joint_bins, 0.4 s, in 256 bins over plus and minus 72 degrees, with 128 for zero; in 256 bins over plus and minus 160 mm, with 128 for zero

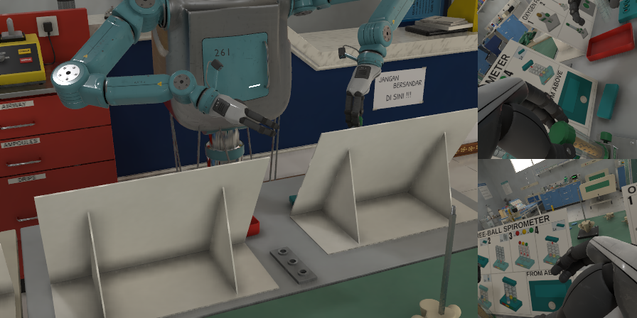R joints 47 52 -66 125 19 -33 113, 456 -50 215, 7 86 -50, 100 -8 0, 58, tips 15 10 124, 24 83 125, 6 83 125. L joints 118 51 -130 114 80 -29 21, 479 183 197, 0 0 -100, -70 71 0, 24, tips 13 -27 124, 23 -66 125, 6 -66 125. Torso joints 332. Base. Camera 1703 -603 684, -86 33 -38, 37 93 -3

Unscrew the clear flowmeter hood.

128 128 128 128 128 128 128 155 128 128 128 128 128 128 128 128 128 109 126 153 142 81 75 218 25 129 127 127 128 128 128 128 128 128 128 128 128 128
